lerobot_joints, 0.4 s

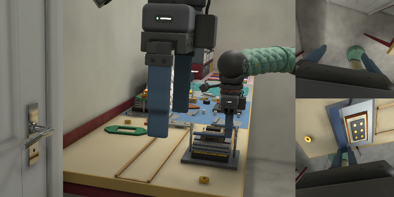R joints 117 61 -103 129 -72 91 67, 571 -250 105, -3 0 -100, -1 -100 0, 18. L joints -7 125 23 108 127 -91 28, 605 470 321, 0 0 -100, 0 -100 0, 110. Torso joints 479. Base. Camera 518 893 422, 26 -95 -19, -96 -27 4
{"right_j1.pos": 116.7, "right_j2.pos": 60.5, "right_j3.pos": -102.9, "right_j4.pos": 128.9, "right_j5.pos": -72.4, "right_j6.pos": 90.6, "right_j7.pos": 67.2, "right_grip.pos": 16, "left_j1.pos": -6.8, "left_j2.pos": 125.2, "left_j3.pos": 23.4, "left_j4.pos": 107.8, "left_j5.pos": 127.5, "left_j6.pos": -91.4, "left_j7.pos": 27.9, "left_grip.pos": 100, "t1.pos": 479.5, "forward.pos": 0.0, "left.pos": 0.0, "turn_left.pos": 0.0}

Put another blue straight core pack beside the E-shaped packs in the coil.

{"right_j1.pos": 115.4, "right_j2.pos": 61.1, "right_j3.pos": -103.4, "right_j4.pos": 129.4, "right_j5.pos": -74.1, "right_j6.pos": 89.7, "right_j7.pos": 67.1, "right_grip.pos": 0, "left_j1.pos": -6.8, "left_j2.pos": 125.2, "left_j3.pos": 23.4, "left_j4.pos": 107.8, "left_j5.pos": 127.5, "left_j6.pos": -91.4, "left_j7.pos": 27.9, "left_grip.pos": 100, "t1.pos": 479.6, "forward.pos": 0.0, "left.pos": 0.0, "turn_left.pos": 0.0}
